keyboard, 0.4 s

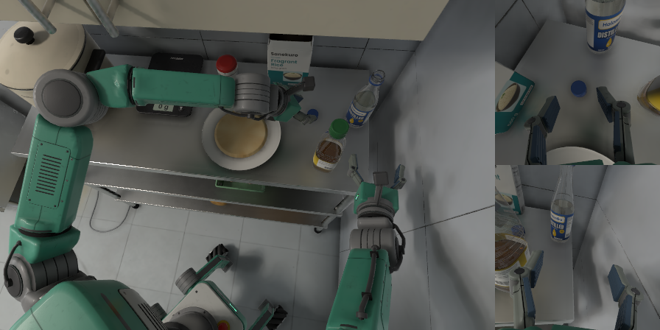R 239 643 230, 27 39 88, 96 0 -29, 88. L 91 668 398, 58 77 28, 44 0 -90, 55. Camera 736, -8 93 35, 100 9 0

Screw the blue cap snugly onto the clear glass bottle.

L> d16 f26 w7 q4
